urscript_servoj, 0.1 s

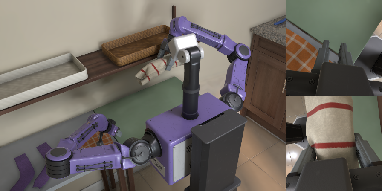R joints 124 53 94 101 -10 -112 6, 425 -135 360, 0 47 -88, 100 -1 0, 76. L joints 149 76 22 136 -64 -47 -8, 407 178 71, 24 -53 -82, -91 -42 1, 22. Torso joints 619. Base. Camera -652 604 1135, 70 -40 -59, -53 -85 -6
servoj([2.1705, 0.9255, 1.6331, 1.7598, -0.1717, -1.9515, 0.1005]) # right
rq_move(49) # right
servoj([2.6012, 1.3207, 0.3786, 2.3723, -1.1211, -0.8192, -0.1326]) # left
rq_move(196) # left
set_torso([0.619])
set_base([0.000, 0.000, 0.0000])

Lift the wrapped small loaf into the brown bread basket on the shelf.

servoj([2.2280, 0.8948, 1.6233, 1.6750, -0.0859, -2.0371, 0.1238]) # right
rq_move(57) # right
servoj([2.5994, 1.3178, 0.3801, 2.3712, -1.1198, -0.8174, -0.1331]) # left
